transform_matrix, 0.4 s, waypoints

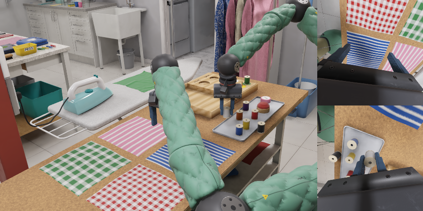R 606 85 92, 0 0 -100, 87 50 0, 29. L 639 451 182, 0 -1 -100, 100 -5 0, 110. Base. Camera 52 1203 706, 58 -70 -42, -79 -62 -5
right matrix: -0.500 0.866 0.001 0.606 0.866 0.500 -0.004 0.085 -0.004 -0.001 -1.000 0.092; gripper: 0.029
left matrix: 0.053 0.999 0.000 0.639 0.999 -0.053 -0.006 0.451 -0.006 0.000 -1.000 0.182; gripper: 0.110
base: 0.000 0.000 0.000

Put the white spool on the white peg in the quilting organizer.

right matrix: -0.499 0.867 0.000 0.628 0.867 0.499 -0.004 0.032 -0.003 -0.002 -1.000 0.136; gripper: 0.023
left matrix: 0.053 0.999 -0.001 0.639 0.999 -0.053 -0.006 0.451 -0.006 0.000 -1.000 0.182
